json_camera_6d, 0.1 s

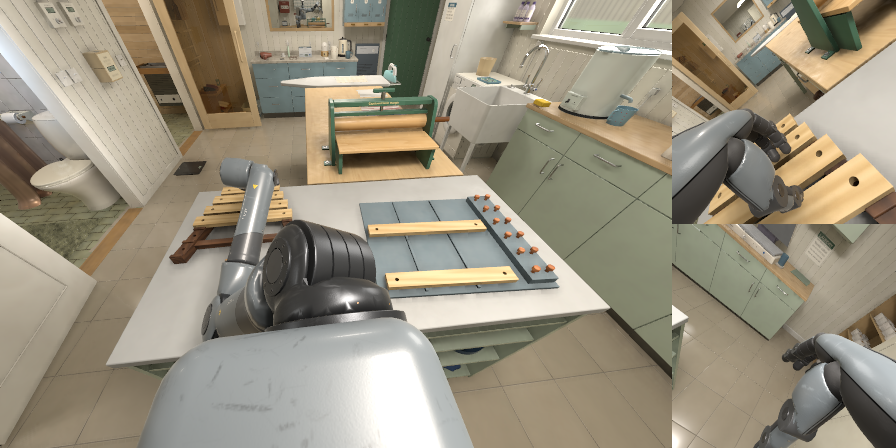R 540 236 114, 0 71 70, 99 -8 9, 96, tips 17 -13 122, 29 106 123, 6 107 125, -18 107 121. L -249 -90 791, -1 63 77, 12 77 -63, 42, tips 17 -18 123, 26 -77 124, 6 -77 124, -13 -40 66. Base. Head 83 45. Camera 587, 0 -71 -70
{"right": {"position": [0.540, 0.236, 0.114], "rotation": [-0.121, -0.699, 0.705, 0.993, -0.085, 0.086], "gripper": 0.096, "thumb": [0.017, -0.013, 0.122], "index": [0.029, 0.106, 0.123], "middle": [0.006, 0.107, 0.125], "ring": [-0.018, 0.107, 0.121]}, "left": {"position": [-0.249, -0.090, 0.791], "rotation": [0.993, -0.090, 0.081, 0.121, 0.768, -0.629], "gripper": 0.042, "thumb": [0.017, -0.018, 0.123], "index": [0.026, -0.077, 0.124], "middle": [0.006, -0.077, 0.124], "ring": [-0.013, -0.040, 0.066]}, "base": [0.000, 0.000, 0.000], "head": [1.451, 0.781]}

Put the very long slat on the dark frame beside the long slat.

{"right": {"position": [0.540, 0.236, 0.113], "rotation": [-0.120, -0.699, 0.705, 0.993, -0.085, 0.086], "gripper": 0.096, "thumb": [0.017, -0.013, 0.122], "index": [0.029, 0.106, 0.124], "middle": [0.006, 0.107, 0.125], "ring": [-0.018, 0.107, 0.121]}, "left": {"position": [-0.201, -0.106, 0.808], "rotation": [0.994, -0.083, 0.076, 0.112, 0.763, -0.636], "gripper": 0.045, "thumb": [0.017, -0.016, 0.124], "index": [0.026, -0.077, 0.125], "middle": [0.006, -0.078, 0.124], "ring": [-0.013, -0.040, 0.066]}, "base": [0.000, 0.000, 0.000], "head": [1.450, 0.781]}
